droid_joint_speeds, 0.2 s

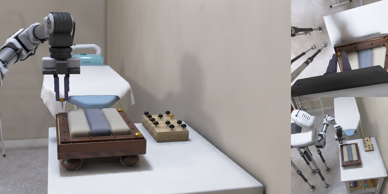R joints -75 105 55 139 53 100 18, 492 0 138, 0 0 -100, 100 0 0, 15. Torso joints 487. Base. Camera 464 -1185 384, 24 95 -20, 97 -24 2

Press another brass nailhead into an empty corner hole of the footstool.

[0.00, 0.00, 0.00, 0.00, 0.00, 0.00, 0.00, 1.00, 0.000, 0.000, 0.000, 0.00]
